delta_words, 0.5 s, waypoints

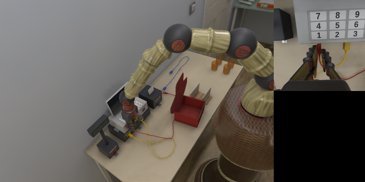R -159 1010 725, -4 100 3, 62 0 79, 10. Base. Camera 1954, -9 69 72, 99 13 0

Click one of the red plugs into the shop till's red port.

R left 15 up 4 away 11 tipaway 1 tipleft 2 close 10 B500500500
